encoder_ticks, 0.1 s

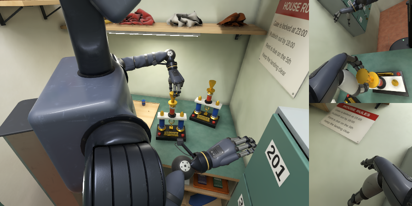R joints -11 12 -38 128 -70 -45 63, 469 -83 1138, 84 -2 -54, 54 -2 84, 96, tips 15 -12 123, 21 106 124, 4 106 125, -13 107 122, -28 104 102. L joints 18 71 -12 95 109 -89 -75, 423 404 1124, 0 0 -100, -8 100 0, 41, tips 16 -18 125, 25 -74 125, 6 -75 125, -11 -43 57, -22 -42 52. Torso joints 879. Base. Camera 78 -360 1602, 24 80 -55, 96 -29 -1
1924,2190,1615,3507,1248,1541,2767,96,15,-12,123,21,106,124,4,106,125,-13,107,122,-28,104,102,2253,2856,1915,3127,3284,1035,1197,41,16,-18,125,25,-74,125,6,-75,125,-11,-43,57,-22,-42,52,879,0,0,2048

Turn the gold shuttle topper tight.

1923,2190,1615,3508,1247,1541,2767,96,15,-12,123,21,106,124,4,106,125,-13,107,122,-28,104,102,2135,2931,1966,3179,3316,1179,1292,45,16,-17,125,25,-76,125,7,-77,125,-11,-43,57,-21,-41,51,879,0,0,2048
